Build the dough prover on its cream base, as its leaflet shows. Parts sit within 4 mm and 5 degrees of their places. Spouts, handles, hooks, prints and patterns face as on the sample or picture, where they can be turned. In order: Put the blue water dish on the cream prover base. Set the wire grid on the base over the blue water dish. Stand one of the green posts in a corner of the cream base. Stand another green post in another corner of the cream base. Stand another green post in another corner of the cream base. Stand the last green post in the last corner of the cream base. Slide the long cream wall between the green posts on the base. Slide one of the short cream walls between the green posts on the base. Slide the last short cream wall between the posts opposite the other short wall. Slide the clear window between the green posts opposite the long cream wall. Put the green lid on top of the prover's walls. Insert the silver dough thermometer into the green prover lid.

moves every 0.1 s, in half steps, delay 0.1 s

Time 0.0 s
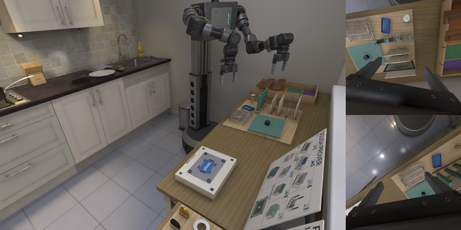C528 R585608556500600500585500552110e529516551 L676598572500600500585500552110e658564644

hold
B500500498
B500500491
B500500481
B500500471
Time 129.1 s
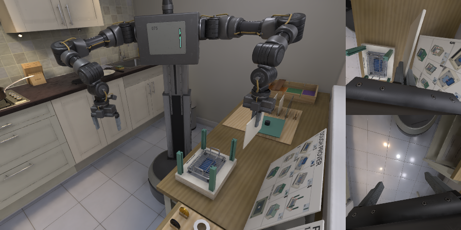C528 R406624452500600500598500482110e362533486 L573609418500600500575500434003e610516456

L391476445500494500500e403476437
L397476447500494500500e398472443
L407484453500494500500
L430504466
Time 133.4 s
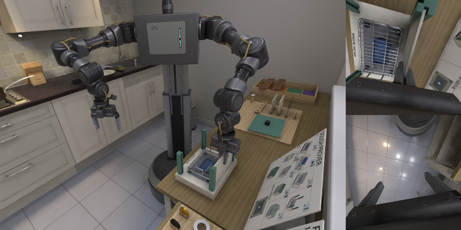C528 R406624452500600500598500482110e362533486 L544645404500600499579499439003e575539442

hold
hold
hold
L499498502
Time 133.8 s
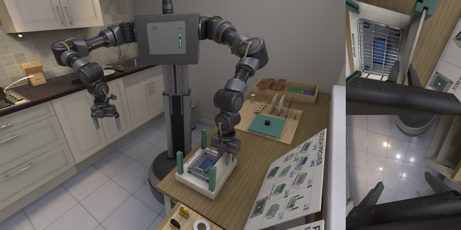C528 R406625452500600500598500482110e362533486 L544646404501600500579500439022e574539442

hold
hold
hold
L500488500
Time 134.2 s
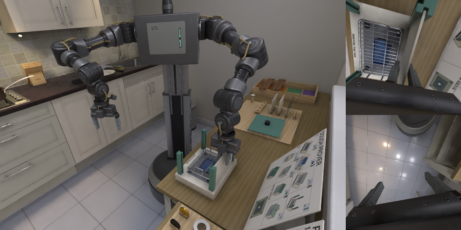C528 R406624452500600500598500482110e362533486 L544646404501600501579500439022e574539442

L500472500
L500446500
L502428501e526446500
L508420508e532442501
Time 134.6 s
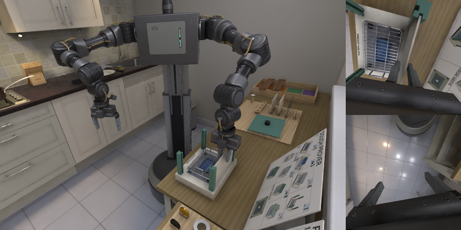C528 R406625452500600500598500482110e362533486 L544637404501600500579500439022e578533442

L515426520500500500508e543444507
L532446542
L548470560
L564490580
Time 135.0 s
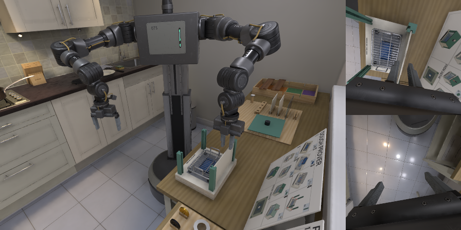C528 R406625452500600500598500482110e362533486 L549626411501600500579499439030e589525444

L573496588
L576500596e597494557
L578502597e593492562
L576502598e587494566
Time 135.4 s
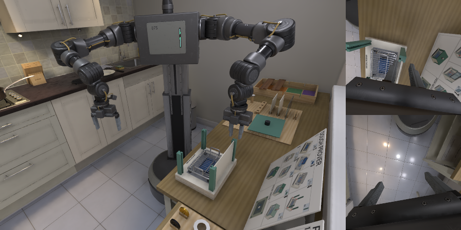C528 R407624452500600500598500482110e362533486 L564626428501600500579499439030e607523455

L576502598e589498575
L576500596e585496580
L578502597
L578502597
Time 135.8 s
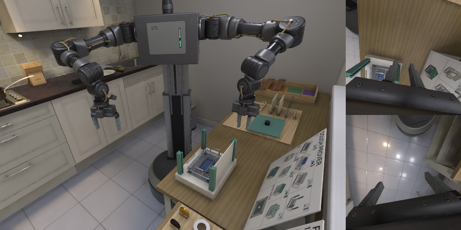C528 R406625452500600500598500482110e362533486 L579626446501600500579499439030e624523469

L578502597
L577502599
L577502599
L576502596
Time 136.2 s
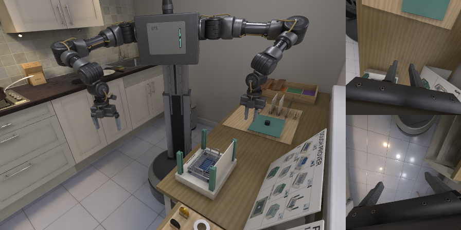C528 R406624452500600500598500482110e362533486 L594626465501600500579500439030e638524491

L576500596
L576500596
L576502596500500500500
L578502597e517496653
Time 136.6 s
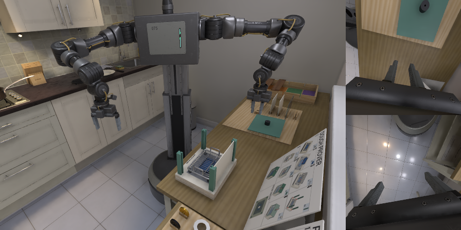C528 R406624452500600500598500482110e362533486 L609627483501600500579500439030e646522517

L576502596e509494652
L575502595e498494647
L578500597
L578500597500500500500
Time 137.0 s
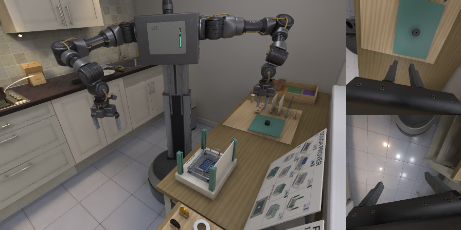C528 R407625452500600500598500482110e362533486 L624627501500600500579500439030e647521545

L576500596
L576502596e471482603
L576502596500502500500e467484592
L576502596e467486582
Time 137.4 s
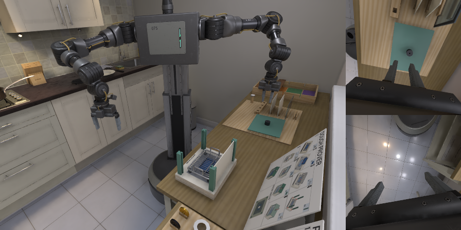C528 R406624452500600500598500482110e362533486 L639627519500600500579500439030e641517566

L578502597
L576500596
L576502596
L576500596
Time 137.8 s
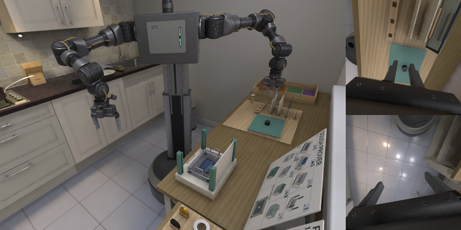C528 R407625452500600500598500482110e362533486 L655627538500600500579500438030e636514577

L575500593e484494526
L572502592e486502522
L565506582
L549520563
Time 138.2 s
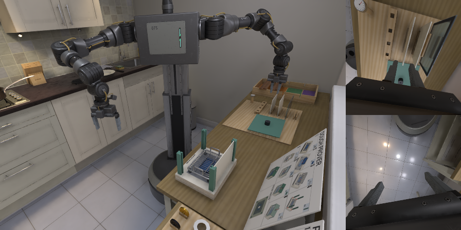C528 R406625452500600500598500482110e362533486 L669628555500600500579500438030e634514581

L535536539
L516542518
L507536505
L500520500
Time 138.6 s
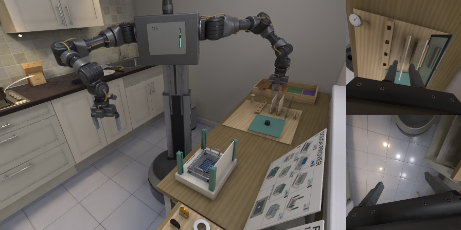C528 R407624452500600500598500482110e362533486 L673635560500600500579500438030e635520580

hold
hold
L500500500
hold
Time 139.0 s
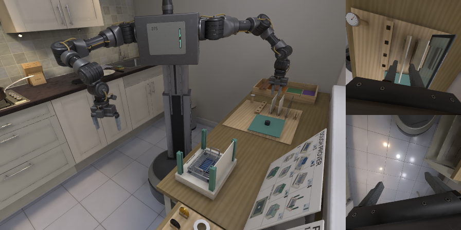C528 R406624452500600500598500482110e362533486 L673636560500600500579500438030e635520579

hold
hold
hold
L500508500
L501520498
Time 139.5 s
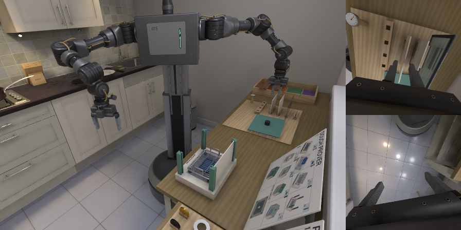C528 R406624452500600500598500482110e362533486 L673636560500600500579500438030e635521579

L503540499
L503556499
L503562499e497564492
L501556498e490564498
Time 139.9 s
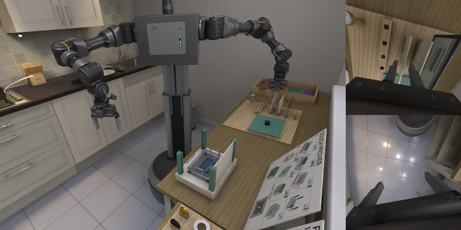C528 R406624452500600500598500482110e362533486 L674644560500600500579500438030e636530577

L497542501e491556501
L497530501e491536501
hold
L500504500
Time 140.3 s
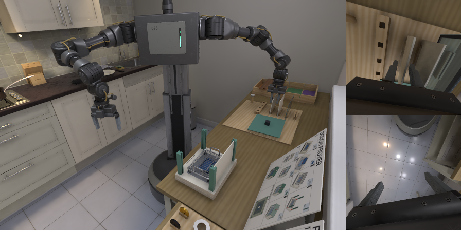C528 R406625452500600500598500482110e362533486 L674652560500600500579500438030e634538577

hold
L500500500500500500470
hold
hold
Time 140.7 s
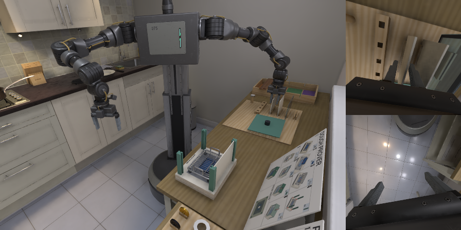C528 R406624452500600500598500482110e362533486 L674652560500600500579500438018e634538577

hold
hold
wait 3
L500488500
L500474500
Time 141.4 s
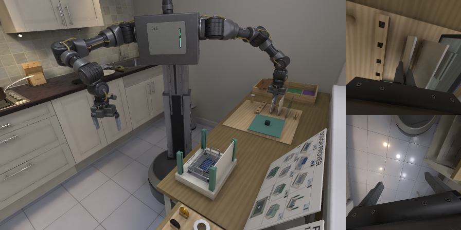C528 R406624452500600500598500482110e362533486 L674652560500600500579500438003e634537577

L495452496
L488440486500502500500
L474444465500508500500
L457458442500514500500
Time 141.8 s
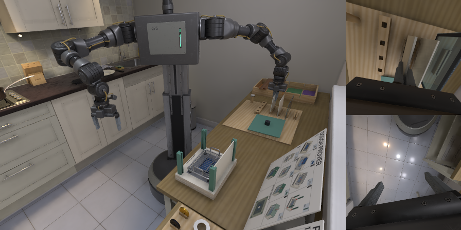C528 R407624452500600500598500482110e362533486 L672643558500600500578500438003e634528580

L443470421500520500500
L433476408499522502500
L429478402499524502500e514488478
L427478401499524502500e518496468
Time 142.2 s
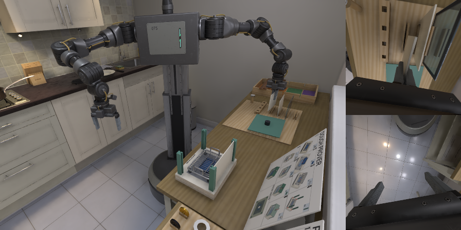C528 R406624452500600500598500482110e362533486 L661637543500600500569500428003e636524578

L427478401500524500500e521498461
L429478402500522500500e526496450
L427478401500524500500e528500440
L429478402499524502500e529500432
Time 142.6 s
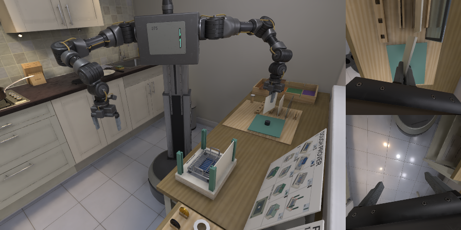C528 R406624452500600500598500482110e362533486 L647633524501600500557500418003e640523569

L427478401499524502500e529504421
L427478401500522500500e530502404
L428478399500524500500e527506396
L429478402500524500500
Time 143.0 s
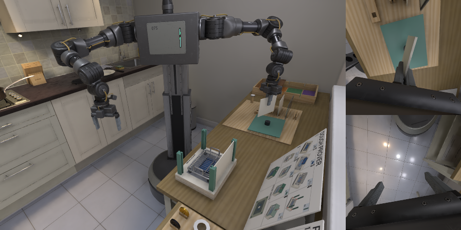C528 R407624452500600500598500482110e362533486 L633629506501600500544500410003e646524551

L429478402499524502500
L425478405499522502500
L423478406500522500500
L420476407500524500500
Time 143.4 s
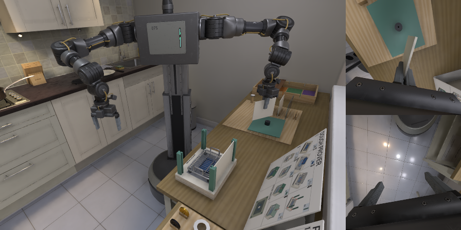C528 R407624452500600500598500482110e362533486 L619625487500600500529500404003e647523527

L419476409500524500500
L414478411501524503500
L412478416500524500500
L409478417500524500500
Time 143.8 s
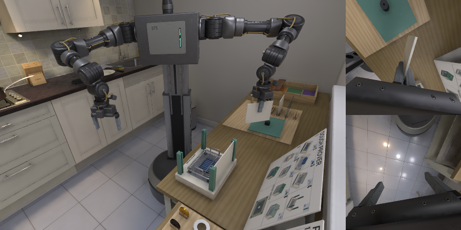C528 R406624452500600500598500482110e362533486 L602621470500600500514500401003e642522501

L409476422500524500500
L408478421499522502500
L408478421499522502500
L406478420500524500500e425484391
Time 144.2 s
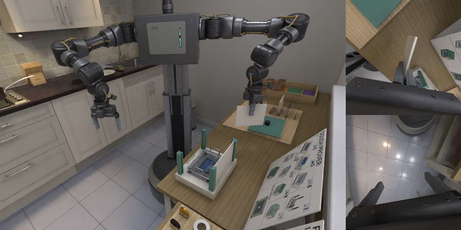C528 R406625452500600500598500482110e362533486 L585617455500600500498500400003e631520478

Re500500500 L407476423500524500500e416474396
L406476420498524499500e415470405
L408476421498524499500
L408476421500524500500
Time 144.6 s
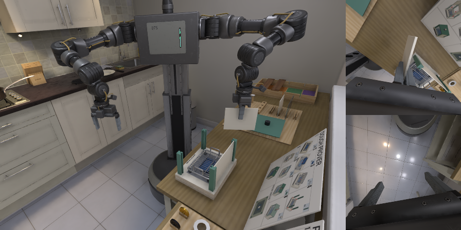C528 R406624452500600500598500482110e362533486 L566612440500600500482500402003e614515459

L409478424500522500500
L408478421499522502500
L407478423499524502500
L407476423499524502500e395482451
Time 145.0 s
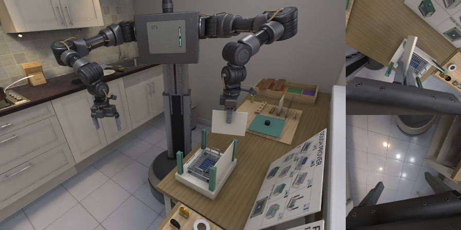C528 R406625452500600500598500482110e362533486 L548608425500600500467500406003e596513447

L407476423498524499500
L408476421498524499500
L406476420498524499500
L409480422499522502500
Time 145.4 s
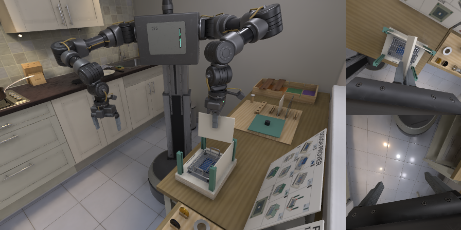C528 R406624452500600500598500482110e362533486 L530604411500600500452500412003e574510440

L417486430499520502500
L429498441497518501500
L450522459498512499500
L470544474498508499500
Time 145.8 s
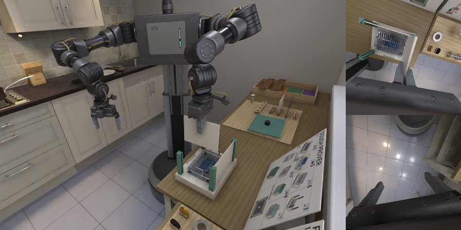C528 R406625452500600500598500482110e362533486 L515602398499600500441500419003e555511437

L488550488
L498540495
L503520499
L502506501
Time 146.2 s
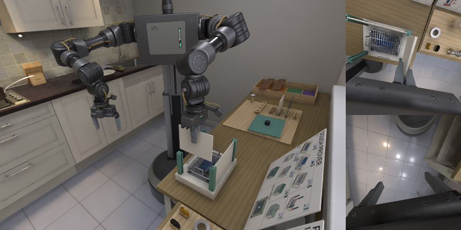C528 R406625452500600500598500482110e362533486 L512611395500600500439500421003e551517437

hold
hold
hold
hold
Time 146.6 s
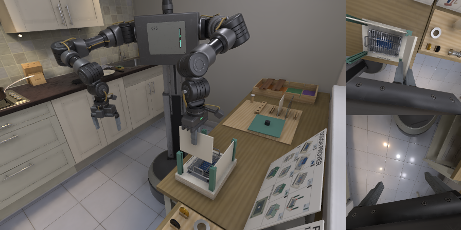C528 R406625452500600500598500482110e362533486 L512611396500600500439500421003e551517437

hold
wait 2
L501506498
L501514498
L501520498503500499500
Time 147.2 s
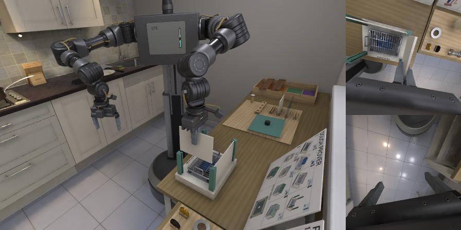C528 R406624452500600500598500482110e362533486 L512611395500600500439500420003e550518437

L500520500
L500520500
L500516500
L500510500
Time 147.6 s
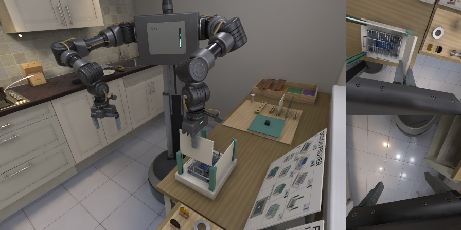C528 R406625452500600500598500482110e362533486 L512616395500600501439501421003e548521437

hold
hold
hold
L500508500
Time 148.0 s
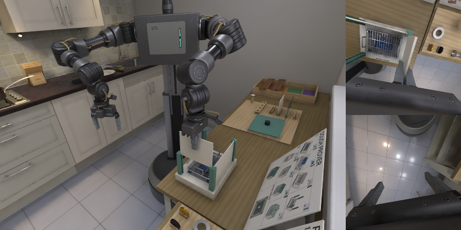C528 R406625452500600500598500482110e362533486 L512616395500600501439501420003e548521437

L500520500
L502540501
L500558500
L500574500
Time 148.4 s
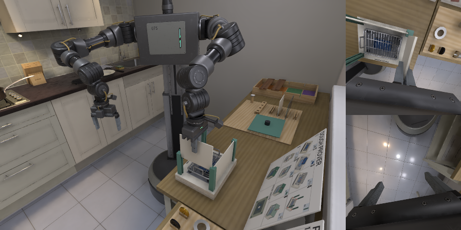C528 R406624452500600500598500482110e362533486 L512623395500600501439501420003e547526438

L499580502
L500578500
L499570502
L500556500
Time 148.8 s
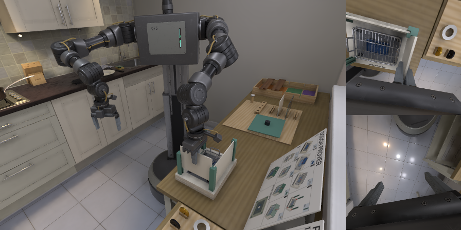C528 R406625452500600500598500482110e362533486 L512638395500600501439501420003e541538440

L499540502
L500528500
L500520500
L500512500
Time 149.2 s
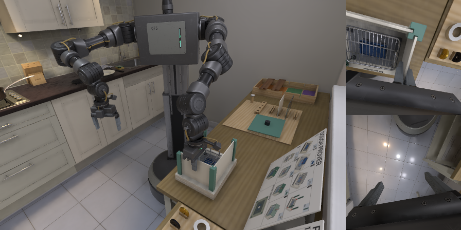C528 R406624452500600500598500482110e362533486 L512645395500600501439501420003e538543442

hold
hold
hold
L502502501500500500519
hold
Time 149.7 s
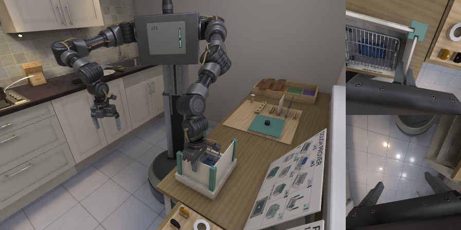C528 R406625452500600500598500482110e362533486 L512645395500600501439501421003e537544442

hold
L500500500
hold
hold
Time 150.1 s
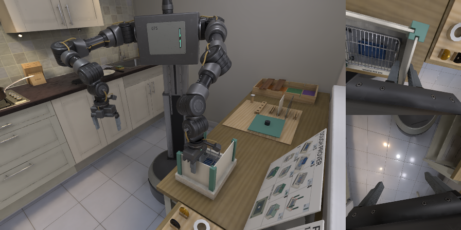C528 R406625452500600500598500482110e362533486 L512646395500600501439501421022e538544442

hold
hold
L500486500
L500470500
L501440498
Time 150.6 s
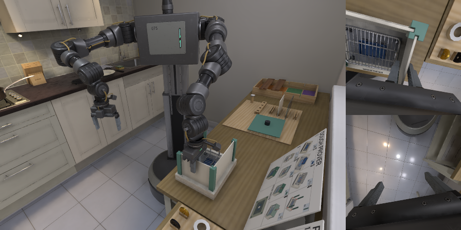C528 R406625452500600500598500482110e362533486 L512643395500600500439501420022e539542441

L501418503
L507400505500498500500
L513402514500496500508e558422486
L532424531500492500500e579436493
